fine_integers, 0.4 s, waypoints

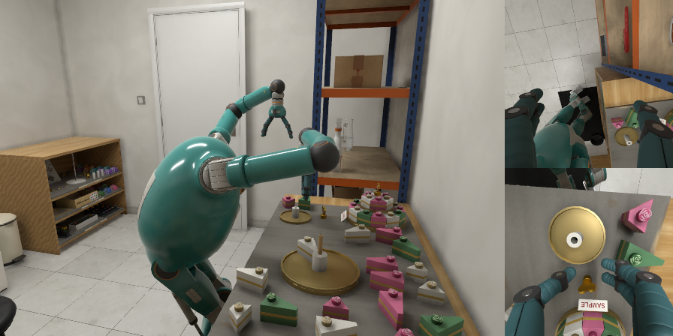R 418 -82 110, 0 0 -100, 32 95 0, 36, tips 0 -27 145, 12 26 146, -12 26 146. L 395 316 294, 0 1 -100, 80 -60 -1, 126, tips 0 75 145, 12 -74 147, -12 -74 147. Base. Camera -10 -1277 541, 17 95 -25, 98 -17 -1
41824,-8212,10963,5072,30983,-64,3583,0,-2722,14509,1151,2561,14620,-1151,2582,14628,39459,31622,29445,-28007,-14017,-125,12610,0,7513,14545,1151,-7405,14655,-1152,-7405,14655,0,0,0

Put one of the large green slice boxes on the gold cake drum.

44129,-902,9612,8539,30191,106,3605,0,-2813,14489,1151,2571,14614,-1152,2593,14622,39470,31614,29454,-28017,-14022,-121,12610,0,7513,14545,1151,-7405,14655,-1152,-7406,14655,-9,6,0
